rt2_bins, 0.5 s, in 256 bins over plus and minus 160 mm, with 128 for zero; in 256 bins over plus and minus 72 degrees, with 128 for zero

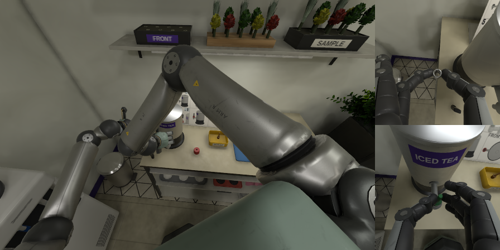R 583 -108 205, 58 -42 -70, -43 -89 18, 3, tips 0 -8 145, 23 21 147, 0 13 147, -23 21 147. L 731 23 218, 64 -35 -68, -48 -88 0, 10, tips 0 15 144, 23 -87 141, 0 -13 146, -23 -87 141. Base. Head -25 47. Camera 129 -32 782, 62 -28 -73, -42 -91 0

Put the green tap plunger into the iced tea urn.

0 128 129 120 128 128 128 255 128 128 128 128 128 128 128 128 128 128 128 128 128 128 128 128 128 128 255 128 128 128 128 128 128 128 128 128 128 128 128 128 128 128 128 128
